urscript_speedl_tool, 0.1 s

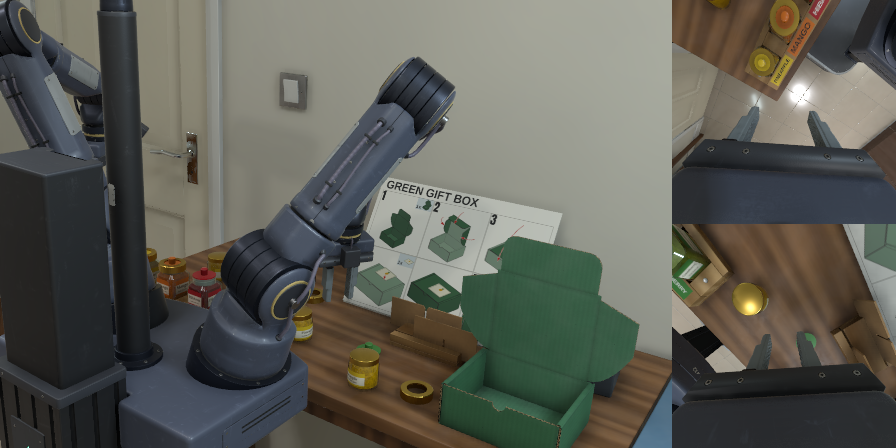R 26 572 1315, -5 99 10, 91 0 41, 36. L -473 445 1495, 0 100 0, -15 0 -99, 70. Base. Camera 686, 1 31 95, 100 -4 0

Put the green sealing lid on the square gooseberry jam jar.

speedl(in_tool([-0.149, 0.121, 0.114, 0.02, -0.27, -0.01]), a=5) # right
rq_move(171) # right
speedl(in_tool([0.002, 0.002, -0.001, 0.00, 0.00, 0.00]), a=5) # left
rq_move(92) # left
set_base([0.000, 0.000, 0.00])
